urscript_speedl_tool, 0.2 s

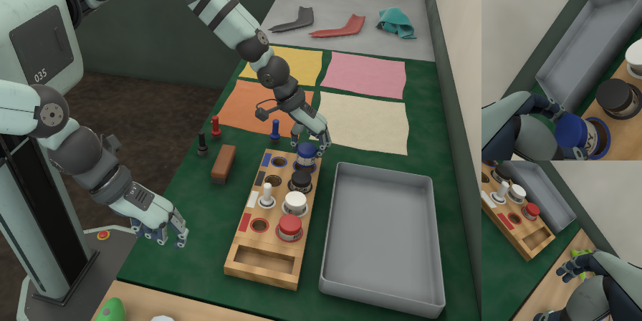R -140 541 429, -1 100 0, 97 1 -24, 55, tips 12 5 104, 20 73 105, 5 74 105, -8 34 55. L 153 607 730, 0 100 0, -94 0 35, 38, tips 13 -11 105, 20 -62 105, 6 -61 105, -8 -36 47. Base. Camera 681, 0 66 75, 100 1 0

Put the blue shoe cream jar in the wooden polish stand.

speedl(in_tool([0.000, 0.000, 0.000, 0.00, 0.00, 0.00]), a=5) # right
rq_move(79) # right
set_thumb([0.000, 0.000, 0.000]) # right
set_index([0.000, 0.000, 0.000]) # right
set_middle([0.000, 0.000, 0.000]) # right
set_ring([0.000, 0.000, 0.000]) # right
speedl(in_tool([0.013, -0.005, 0.008, 0.00, 0.00, 0.00]), a=5) # left
rq_move(181) # left
set_thumb([0.000, 0.000, 0.000]) # left
set_index([0.000, 0.000, 0.000]) # left
set_middle([0.000, 0.000, 0.000]) # left
set_ring([0.000, 0.000, 0.000]) # left
set_base([0.000, 0.000, 0.00])
